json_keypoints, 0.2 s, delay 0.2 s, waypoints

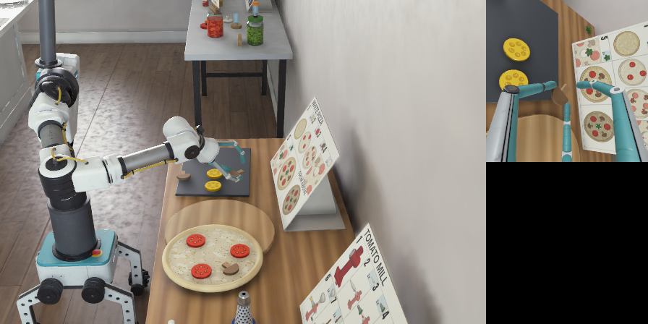R 657 -278 101, 60 41 -68, 77 -52 37, 50, tips 0 -32 199, 26 15 199, -28 16 200. Base. Camera 607 -1894 1066, 4 86 -50, 100 -4 0
{"arm": {"points": [584.4, -327.5, 183.0, 629.7, -259.8, 88.1, 683.7, -296.3, 113.8], "thumb": [0.0, -31.8, 198.9], "index": [25.7, 14.8, 199.0], "middle": [-28.4, 16.4, 199.7]}, "base": [0.0, 0.0, 0.000]}

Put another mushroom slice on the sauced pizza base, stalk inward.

{"arm": {"points": [530.7, -419.7, 191.2, 591.7, -365.2, 99.3, 628.4, -399.9, 119.1], "thumb": [0.0, -28.8, 198.9], "index": [25.6, 14.6, 199.0], "middle": [-26.2, 13.8, 199.3]}, "base": [-0.3, 0.3, 0.000]}
